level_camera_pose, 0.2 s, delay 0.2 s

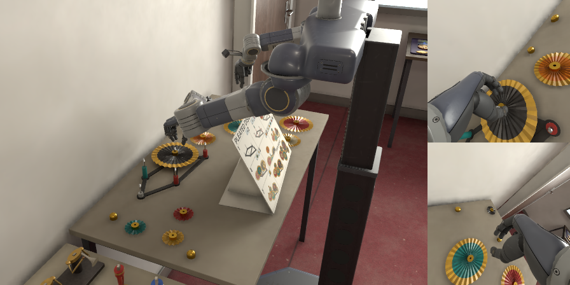R 118 729 1769, 0 100 0, -17 0 99, 27, tips 15 26 124, 24 68 125, 6 68 125, -10 40 66, -21 39 59. L -139 857 1492, 0 100 0, 74 0 -67, 35, tips 15 -22 125, 23 -71 125, 6 -71 125, -10 -40 66, -21 -39 59. Base. Camera 1735, 0 50 86, 100 0 0
R530682692500600500483500599027t500500500i500500500m500500500r500500500l500500500 L465714623500600500574500433035t500500500i500500500m500500500r500500500l500500500 B500500500

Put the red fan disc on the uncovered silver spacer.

R530683693500600500483500599027m500499500r500500499l501500499 L466714624500600500574500433035r500500499 B481413500
